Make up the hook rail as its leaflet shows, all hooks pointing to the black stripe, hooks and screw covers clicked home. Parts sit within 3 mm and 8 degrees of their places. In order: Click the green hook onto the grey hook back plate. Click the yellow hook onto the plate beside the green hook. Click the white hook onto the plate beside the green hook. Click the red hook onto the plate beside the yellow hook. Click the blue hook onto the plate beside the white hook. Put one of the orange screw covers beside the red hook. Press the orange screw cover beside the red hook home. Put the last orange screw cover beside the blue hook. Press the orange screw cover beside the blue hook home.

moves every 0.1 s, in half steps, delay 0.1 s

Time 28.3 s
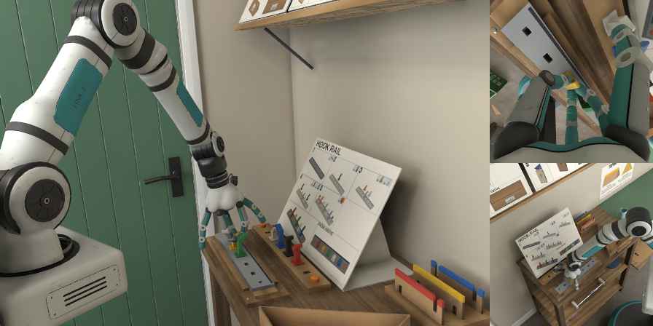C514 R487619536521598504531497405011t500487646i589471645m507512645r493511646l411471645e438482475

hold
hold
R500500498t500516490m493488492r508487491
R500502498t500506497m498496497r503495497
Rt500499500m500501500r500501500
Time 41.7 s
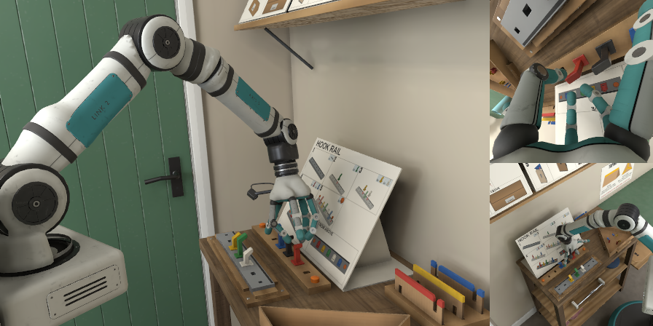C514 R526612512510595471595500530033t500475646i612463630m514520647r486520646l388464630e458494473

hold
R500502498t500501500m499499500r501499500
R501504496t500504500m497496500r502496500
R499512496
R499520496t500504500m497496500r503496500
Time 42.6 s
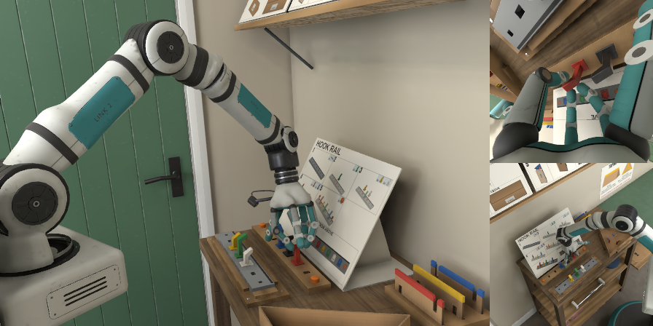C514 R526618512510595471595500530018t500482647i612463630m510513647r490514647l388464630e460497475

R498498498t500506500m496495500r503496500
Rt500502499m499498499r501499499
R498498498t500505496i500500501m497495496r502496497l499500499
R500494498t500508495i495502504m496493495r504494496l502501502
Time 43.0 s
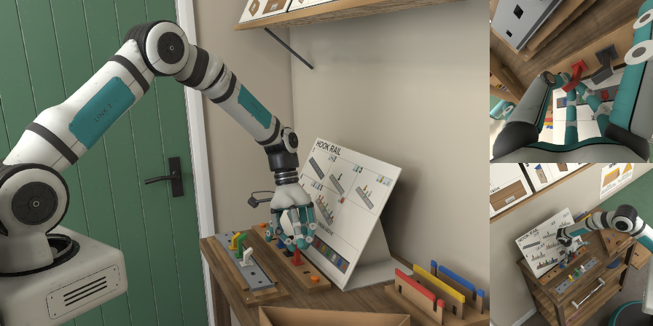C514 R526618512510595471595500530014t500484648i612463629m508512648r491512647l388464630e460497475

R500476498500498500500t500510494i494502505m495492494r505493495l505502505
R496458499500492500500i492503507m495492495l507502506
R489442504500478500500i495502504l507502506
R482430511500464500500i497501502r503494497l506502505
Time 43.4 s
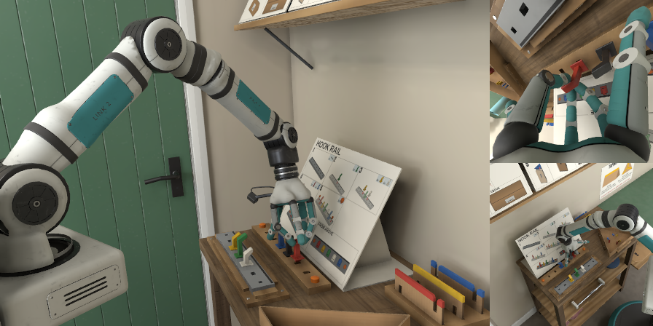C514 R525612512511595471594500535012t500485647i603466638m508511647r492511646l394466635e456492473

R469432524500454500500
R456442536500448500500
R444456546500444500500i502500499m496492496l502501501
R435466552500444502500
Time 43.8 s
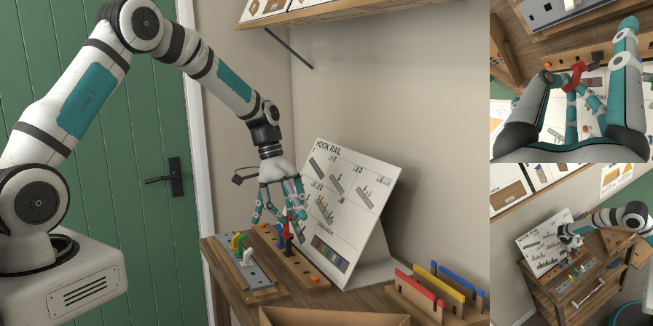C514 R518598519521595477575499566012t500485647i597468642m507511647r492511646l400467640e445482470

R427478559500444502500
R424488562500444500500
R424500562500446500500
R427510561502446500500
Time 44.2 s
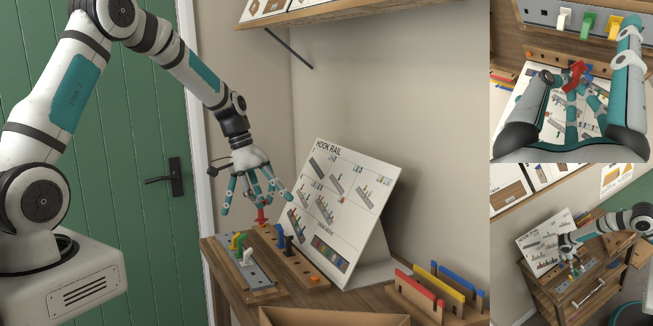C514 R502595533528595488541500591012t500485647i600468640m508511647r492511646l405469643e436478470

R432522556502444502500
R439532549500444502500
R453544540500446500500
R464550527502448500500
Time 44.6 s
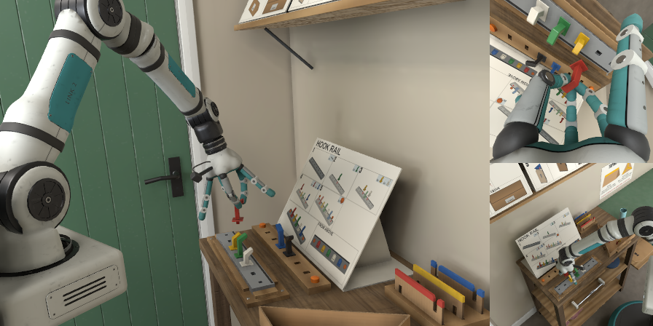C514 R488601545531595500499501600012t500485647i600468640m508511647r492511646l405469643e431479474

R479548514502458500500
R489540504502472500500
R496526501502484500500
R498510498
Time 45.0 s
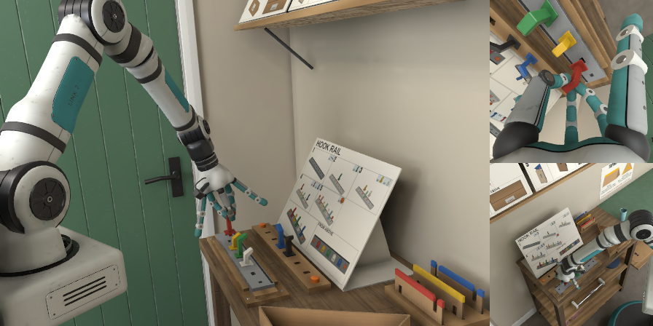C514 R483611549529595508472500596012t500485647i600468640m508511647r492511646l405469643e432481477

R501502496
hold
hold
hold
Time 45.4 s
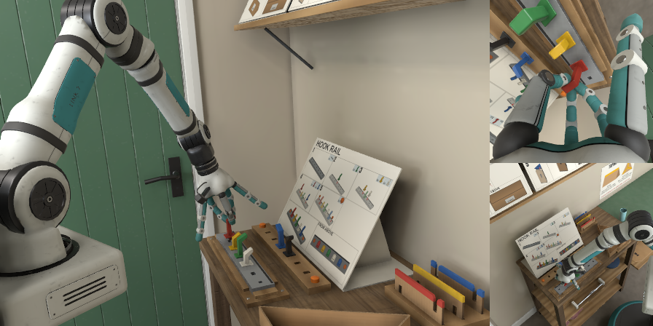C514 R483612549529595509471500596012t500485647i600468640m508511647r492511646l405469643e432482477

hold
Rm497491495r503493496
R498500498502502502500
R498502498
R501506496502504502500
R501510496
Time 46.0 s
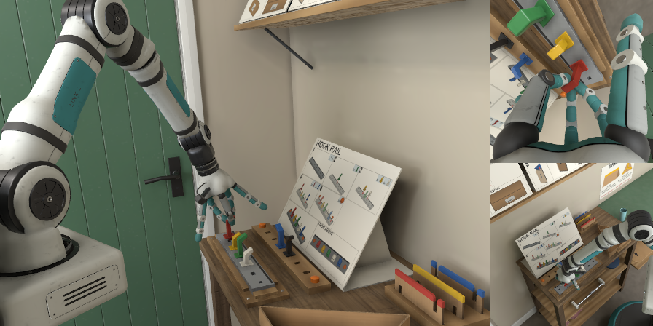C514 R483613549528595509473499596012t500485647i600468640m508510647r492511646l405469643e433482477

R501510496
R500506498
R500504498
hold
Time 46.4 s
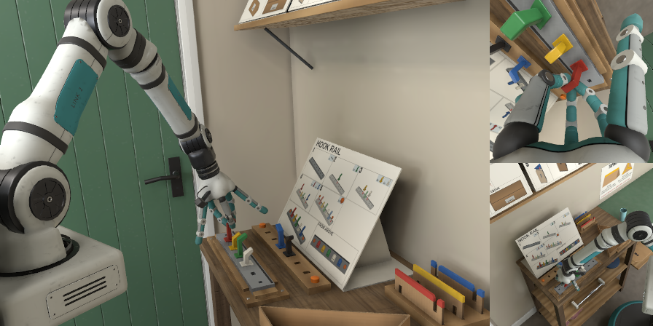C514 R483615549528596509473498596012t500485647i600468640m508510647r492511646l405469643e433483478

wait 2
Rr502494497
Rt500512493m495490494r503492496
R499500496t500519489i501499499m492485490r507487492l494498496
R499504496t500522485m490482487r509484489
R500510498t500522485l495498497
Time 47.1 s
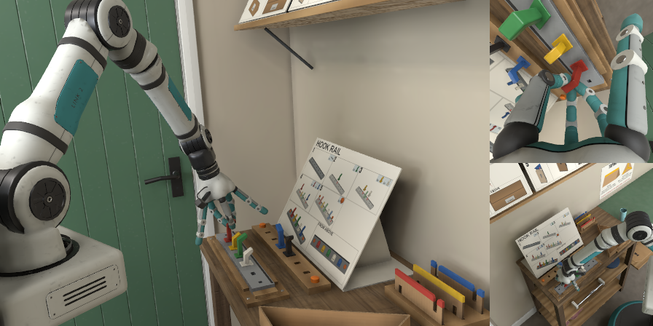C514 R483615549528596509473498596011t500485646i600468640m507510647r493510646l404469642e434483479

R500514498i501500499
R499518496i501500499l499499499
R499518496
R499512494m489484488r511485489l501500500
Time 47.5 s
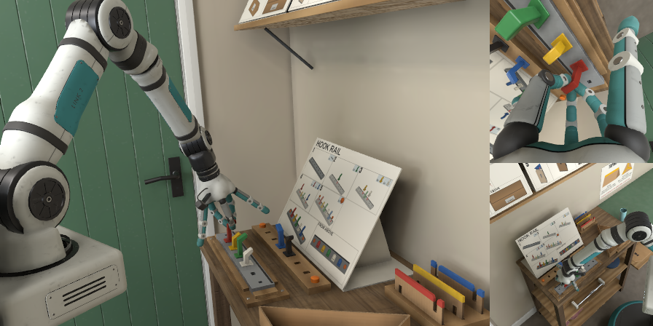C514 R483616549528595510473498596010t500486646i596469642m506510646r493510646l400468640e434484479

R499506494l502501501
R499498496l503501502
R499492496l505502503
R499490496
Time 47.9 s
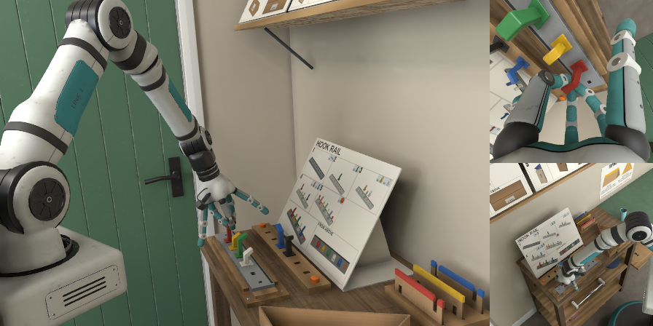C514 R483616549528596509473498596010t500486646i595469643m506510646r493511646l403468641e434483479

Rm489483487r510484488l502501501
Rl502501501
hold
hold
R500500498t500511494i502499499m494491494r505492495
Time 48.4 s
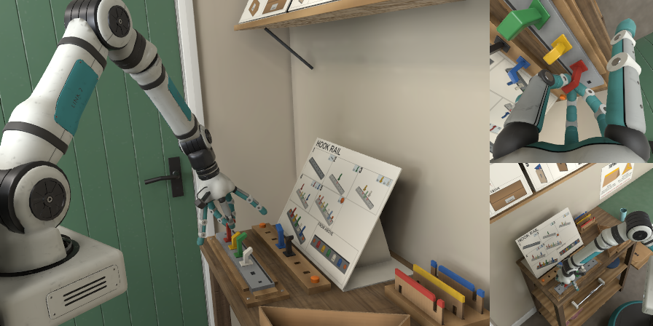C514 R483615549528596509473498596010t500486646i595469643m507510646r493510646l407470644e433483478

R500502498t500501500i501500500m499500500r500499500l499500500
Rt500499500m500501500r500501500
R501498496
Rt500500499m500500499r500500499
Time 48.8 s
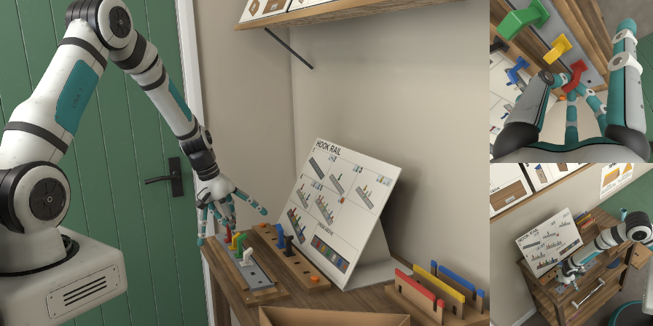C514 R483616549528596509473498596014t500483647i595470643m507512647r492512647l406470644e434483479

Rt500499499i502499499m501501499r499501499l499499499
R499492496t500495499i505498497m504505499r496504499l496498497
R501484496500502500500t500491500i510496493m508509500r493508500l492497494
R503474496504510503500t500493501i513496490m506507501l489497493
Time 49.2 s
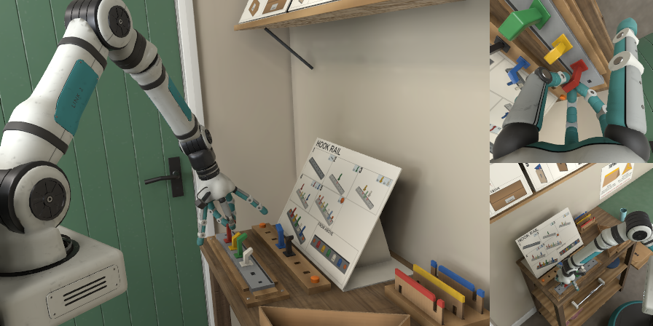C514 R483614549528596509474498596024t500479646i599468641m511516646r489516645l403468641e433483478

R507470497505522507500t500497501i510497492m504504501r496504501l488496491
R513470495507534514500i505498496m501501500l490497492
R524474493509544518500i504499497l496498496
R535478489511548518500i504499497l496499497
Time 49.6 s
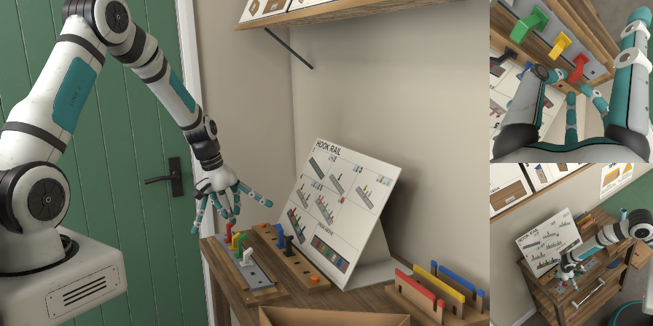C514 R486608548521597508498492600033t500475647i606465635m514520646r485520646l393465634e435481475

R542482486511548518500i504499496
R546486485511548518500i504498496l496499497
R552488484511548518500i504498496l496499496
R556494483511550518500
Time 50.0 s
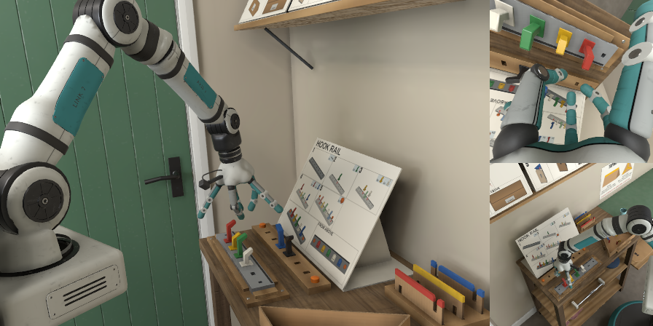C514 R496606546511599510536487592033t500475647i611464631m514520646r485520646l389464631e441483473

R556498483510550520500l497499497
R556500483511548518500i501500499
R555504482509548518500
R548506483509548518500
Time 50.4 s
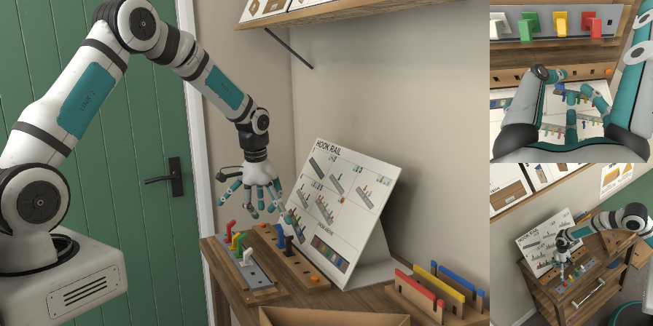C514 R508606543501599515569489571033t500475647i612463629m514520646r485520646l388464630e450487472

R544510484511548518500
R535514487511548518500
R527518489511548516500
R518520493509538514500
